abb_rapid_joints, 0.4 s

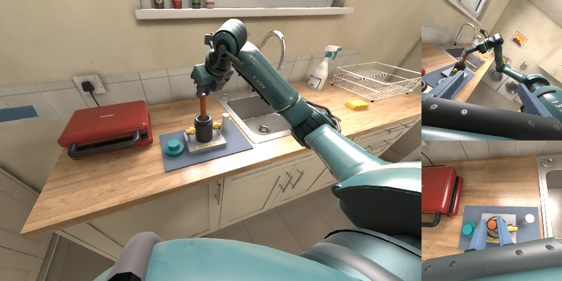R joints 68 34 -39 101 -128 99 31, 576 -189 232, 57 13 -81, 22 -98 0, 21. L joints 35 30 12 114 -65 88 -7, 399 184 335, 11 -99 -7, -92 -13 36, 110. Torso joints 437. Camera 107 -31 461, 69 -27 -67, -37 -93 0
T_ROB_R: MoveAbsJ [67.5,34.3,-39.3,101.0,-127.6,99.2,30.9], vmax, fine, tool0;
T_ROB_R: g_MoveTo 21.1;
T_ROB_L: MoveAbsJ [34.7,30.4,12.3,113.8,-64.8,88.5,-6.9], vmax, fine, tool0;
T_ROB_L: g_MoveTo 110.0;
Set_torso [437.0];

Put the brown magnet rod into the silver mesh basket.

T_ROB_R: MoveAbsJ [59.6,36.5,-41.2,103.6,-131.3,92.1,31.6], vmax, fine, tool0;
T_ROB_R: g_MoveTo 12.5;
T_ROB_L: MoveAbsJ [34.6,30.4,12.3,113.8,-64.8,88.5,-6.9], vmax, fine, tool0;
